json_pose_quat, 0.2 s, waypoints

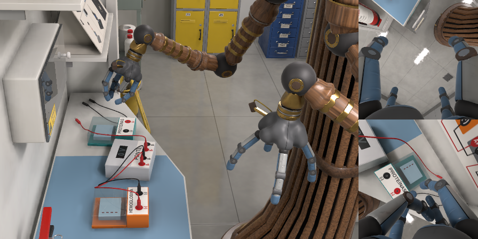R 691 -329 147, 47 12 -88, 4 -99 -12, 0, tips 0 35 121, 19 0 179, 0 45 179, -20 0 179. L 372 455 317, 9 -5 -99, -31 -95 2, 195, tips 0 110 179, 110 0 179, 0 -110 179, -110 0 179. Base. Camera 911 1438 1127, -23 -82 -52, -97 25 3
{"right": {"position": [0.691, -0.329, 0.147], "rotation": [0.061, -0.969, -0.004, -0.241], "gripper": 0.000, "thumb": [0.000, 0.035, 0.121], "index": [0.019, 0.000, 0.179], "middle": [0.000, 0.045, 0.179], "ring": [-0.020, 0.000, 0.179]}, "left": {"position": [0.372, 0.455, 0.317], "rotation": [0.020, 0.986, -0.157, 0.047], "gripper": 0.195, "thumb": [0.000, 0.110, 0.179], "index": [0.110, 0.000, 0.179], "middle": [0.000, -0.110, 0.179], "ring": [-0.110, 0.000, 0.179]}, "base": [0.000, 0.000, 0.000]}

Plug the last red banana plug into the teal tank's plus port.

{"right": {"position": [0.713, -0.373, 0.133], "rotation": [0.014, -0.958, -0.077, -0.278], "thumb": [0.000, 0.035, 0.122], "index": [0.020, -0.001, 0.178], "middle": [0.000, 0.044, 0.179], "ring": [-0.020, -0.001, 0.179]}}
